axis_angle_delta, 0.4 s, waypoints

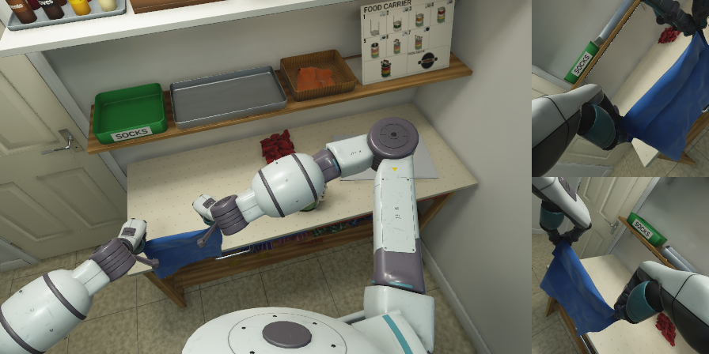R 558 90 1121, 8 -1 -100, 90 42 7, 0, tips 18 47 155, 27 59 153, 6 60 153. L 556 337 1095, 12 24 -96, -97 22 -7, 0, tips 22 -46 154, 32 -63 155, 6 -59 153. Base. Camera 49 21 2036, 56 -14 -81, -27 -96 -2

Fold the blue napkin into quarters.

right position: 0.0 0.0 0.0; gripper: 0.1; thumb: 0.6 3.4 -1.3; index: 0.2 -1.5 -0.7; middle: 0.1 -0.7 -0.4
left position: 0.0 -0.2 0.0; rotation: 0.68 -0.23 0.70 9.5; thumb: 0.3 -2.8 -1.1; index: -0.3 2.0 -0.9; middle: 0.1 0.6 -0.3
base: 0.0 0.0 0.0
